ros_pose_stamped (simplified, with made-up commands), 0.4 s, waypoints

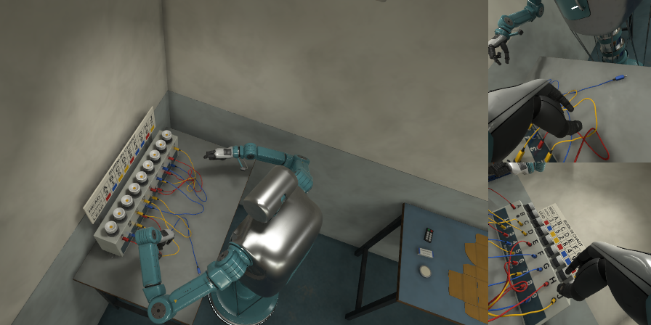R 518 -168 247, 65 29 -70, 40 66 63, 13, tips 15 27 124, 16 66 126, 6 44 74. L 373 290 172, 2 18 -98, 7 98 18, 12, tips 15 -27 124, 15 -67 125, 6 -43 74. Base. Camera -80 610 1726, 25 -50 -83, -78 -62 14
right_pose: {position: {x: 0.5181, y: -0.1685, z: 0.2467}, orientation: {x: 0.313, y: 0.869, z: 0.265, w: 0.278}}
right_gripper: {position: 0.0128}
right_thumb: {thumb_x: 0.0152, thumb_y: 0.0271, thumb_z: 0.1242}
right_index: {index_x: 0.0156, index_y: 0.0662, index_z: 0.1256}
right_middle: {middle_x: 0.0064, middle_y: 0.0436, middle_z: 0.0741}
left_pose: {position: {x: 0.3729, y: 0.2895, z: 0.1719}, orientation: {x: 0.038, y: 0.995, z: 0.092, w: 0.008}}
left_gripper: {position: 0.0123}
left_thumb: {thumb_x: 0.0153, thumb_y: -0.0275, thumb_z: 0.1244}
left_index: {index_x: 0.0153, index_y: -0.0665, index_z: 0.1250}
left_middle: {middle_x: 0.0058, middle_y: -0.0431, middle_z: 0.0738}
base: {forward: 0.0000, left: 0.0000, turn_left: 0.000}

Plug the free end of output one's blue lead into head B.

right_pose: {position: {x: 0.5181, y: -0.1684, z: 0.2468}, orientation: {x: 0.312, y: 0.869, z: 0.265, w: 0.278}}
right_thumb: {thumb_x: 0.0154, thumb_y: 0.0274, thumb_z: 0.1249}
right_index: {index_x: 0.0155, index_y: 0.0659, index_z: 0.1256}
right_middle: {middle_x: 0.0063, middle_y: 0.0436, middle_z: 0.0743}
left_pose: {position: {x: 0.3108, y: 0.2604, z: 0.1347}, orientation: {x: 0.127, y: 0.970, z: 0.083, w: -0.191}}
left_thumb: {thumb_x: 0.0153, thumb_y: -0.0276, thumb_z: 0.1244}
left_index: {index_x: 0.0152, index_y: -0.0662, index_z: 0.1250}
left_middle: {middle_x: 0.0062, middle_y: -0.0433, middle_z: 0.0737}
base: {forward: 0.0001, left: 0.0000, turn_left: 0.000}
